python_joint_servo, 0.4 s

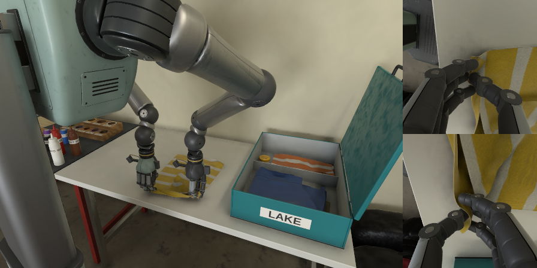R joints 65 16 -115 86 -57 -22 140, 405 -64 33, -1 0 -100, 95 32 -1, 0, tips 0 -7 145, 23 -6 144, 0 8 149, -23 -3 144. L joints 68 23 -126 102 -48 -27 -2, 320 113 33, -4 -2 -100, 97 23 -4, 0, tips 0 8 144, 23 2 144, 0 -8 149, -23 4 144. Torso joints 919. Base. Camera -212 -578 648, 72 56 -41, 61 -79 -1
right.servo_j([1.128, 0.272, -2.004, 1.493, -0.989, -0.379, 2.450])
right.gripper.move(0.000)
right.move_thumb(0.000, -0.007, 0.145)
right.move_index(0.023, -0.006, 0.144)
right.move_middle(0.000, 0.008, 0.149)
right.move_ring(-0.023, -0.003, 0.144)
left.servo_j([1.179, 0.399, -2.202, 1.787, -0.845, -0.473, -0.028])
left.gripper.move(0.000)
left.move_thumb(0.000, 0.008, 0.144)
left.move_index(0.023, 0.002, 0.144)
left.move_middle(0.000, -0.008, 0.149)
left.move_ring(-0.023, 0.004, 0.144)
torso.move(0.919)
base.move(0.000, 0.000, 0.000)

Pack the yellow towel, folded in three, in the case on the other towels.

right.servo_j([1.128, 0.276, -2.031, 1.535, -0.988, -0.386, 2.496])
right.move_thumb(0.000, 0.005, 0.138)
right.move_index(0.023, -0.007, 0.144)
right.move_middle(0.000, -0.006, 0.143)
right.move_ring(-0.023, -0.004, 0.144)
left.servo_j([1.142, 0.441, -2.165, 1.801, -0.865, -0.497, -0.061])
left.move_thumb(0.000, -0.002, 0.139)
left.move_index(0.023, 0.003, 0.144)
left.move_middle(0.000, 0.005, 0.143)
left.move_ring(-0.023, 0.004, 0.143)
